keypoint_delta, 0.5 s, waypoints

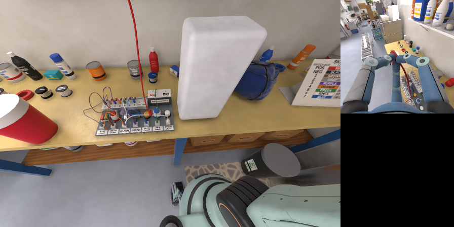R -114 -182 236, -94 22 24, 33 56 76, 4, tips 0 -14 147, 8 2 140, -8 1 141. Base. Head -5 55. Camera 639, 0 82 57, 100 0 0

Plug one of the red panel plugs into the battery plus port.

R500500499502502504499497497t500506497i484495490m515495490 B516588499
